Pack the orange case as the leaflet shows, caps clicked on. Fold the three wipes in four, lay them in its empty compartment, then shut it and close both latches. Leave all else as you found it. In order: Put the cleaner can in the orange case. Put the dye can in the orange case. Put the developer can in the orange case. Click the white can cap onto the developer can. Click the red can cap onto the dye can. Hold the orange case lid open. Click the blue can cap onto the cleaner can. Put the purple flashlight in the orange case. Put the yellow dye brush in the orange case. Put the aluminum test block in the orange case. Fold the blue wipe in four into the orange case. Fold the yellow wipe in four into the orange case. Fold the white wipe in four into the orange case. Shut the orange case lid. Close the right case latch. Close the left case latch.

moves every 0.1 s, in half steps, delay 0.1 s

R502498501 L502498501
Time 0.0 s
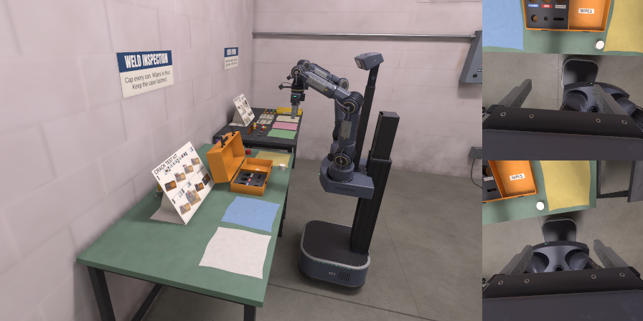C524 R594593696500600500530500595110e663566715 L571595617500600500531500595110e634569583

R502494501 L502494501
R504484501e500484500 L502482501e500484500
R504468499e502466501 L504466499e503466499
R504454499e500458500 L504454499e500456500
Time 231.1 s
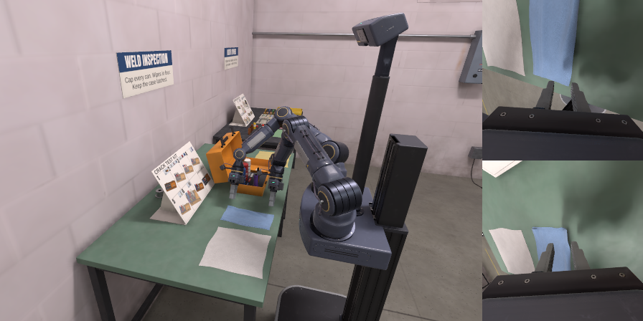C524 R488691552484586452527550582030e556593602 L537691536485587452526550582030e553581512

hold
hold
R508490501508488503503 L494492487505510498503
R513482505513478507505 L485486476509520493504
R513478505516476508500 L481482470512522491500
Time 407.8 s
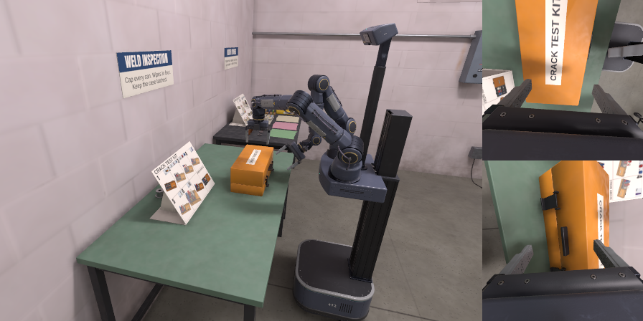C524 R560667621422562495438424516110e603552627 L521635616500600500597500475110e563564551

R503496503e534504429
R513482524499500496500e534482489
R522466546497500490500e538452560
R527460561496500488500
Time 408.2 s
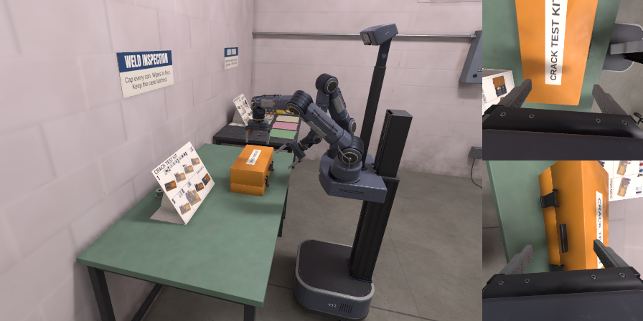C524 R561664625424564495436425517110e610551616 L521635616500600500597500475110e563564551

R529460561496500486500
R529458561496500486500
R528456559496500486500
R526458558496500486500
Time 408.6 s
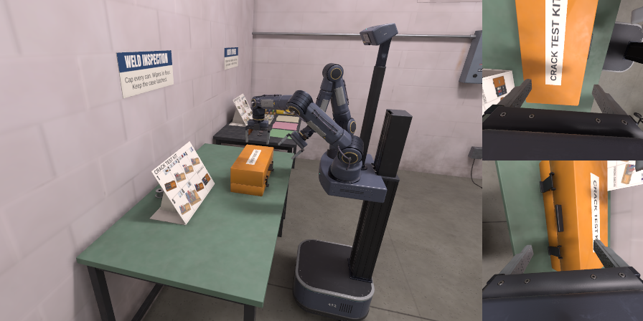C524 R567655638431572493428433519110e624538640 L521635616500600500597500475110e563564551

R528456559498500489500
R528456559498500489500
R525458556496500488500
R517474536497502490500
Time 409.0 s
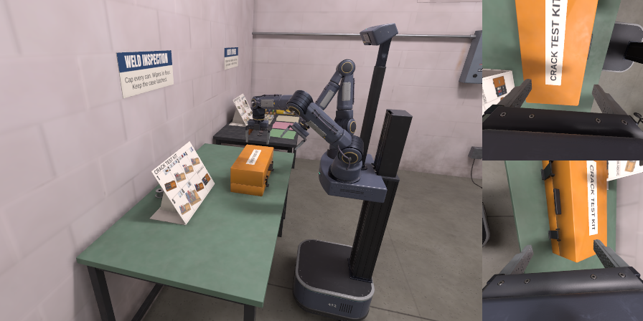C524 R573646651438578491422440520110e648534662 L522635616500600500597500475110e563564551

hold
hold
R501498498502500501500
R503498499
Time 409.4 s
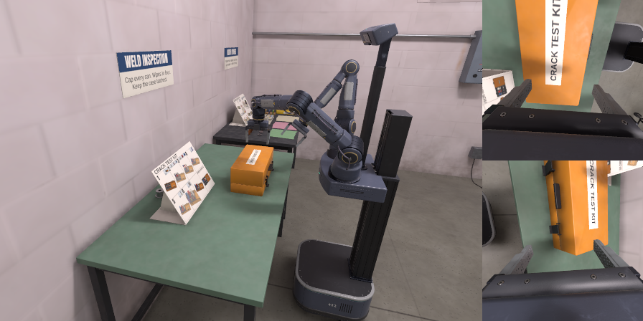C524 R574644654440580490421443521110e657536667 L521636616500600500597500475110e563564551

hold
hold
hold
hold
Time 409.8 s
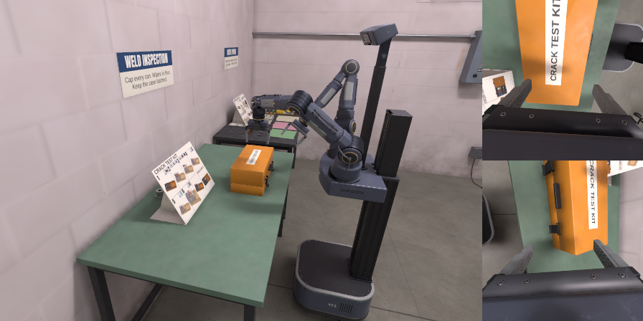C524 R574644654440579491421443521110e657535667 L521635616500600500597500475110e563564551

hold
hold
hold
hold
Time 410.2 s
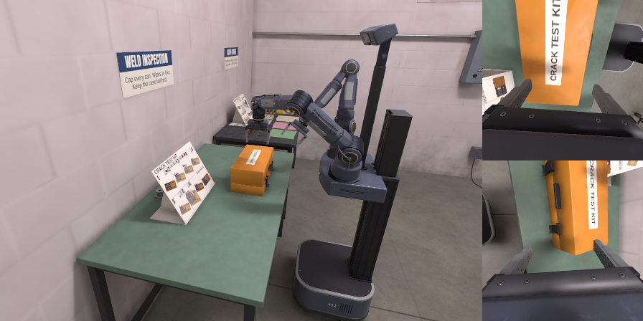C524 R574644654440579491421442521110e657535667 L521635616500600500597500475110e563564551

hold
hold
hold
hold
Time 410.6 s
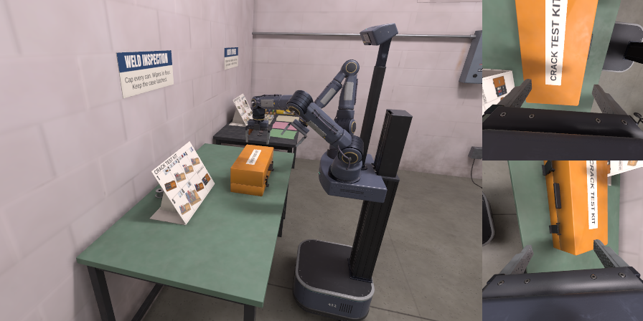C524 R574644654440579491421443521110e657535667 L521635616500600500597500475110e563564551

done
